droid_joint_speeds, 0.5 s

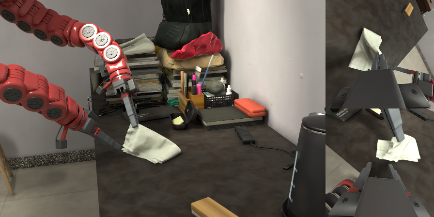R joints -16 -8 17 22 64 -8 -41, 448 -131 40, 59 38 -71, 55 -84 0, 50. L joints -51 5 20 14 74 -18 -11, 527 -125 92, 15 -61 -77, -47 -73 49, 3. Torso joints 868. Camera 415 -1273 474, 16 95 -28, 98 -18 -5

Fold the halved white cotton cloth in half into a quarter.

[0.00, 0.00, 0.00, 0.00, 0.00, 0.00, 0.00, 0.38, 0.05, 0.01, -0.05, -0.01, 0.05, 0.01, 0.06, 1.00, 0.000]
